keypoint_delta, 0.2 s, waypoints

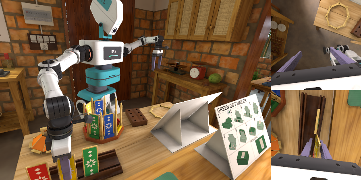R -217 454 348, -1 100 0, 41 0 -91, 32. L 210 238 1267, 0 100 0, -53 0 -85, 128. Base. Camera 538, 2 35 94, 100 -6 0

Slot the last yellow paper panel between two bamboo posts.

R500504500500499500500499500 L500500500 B500500500
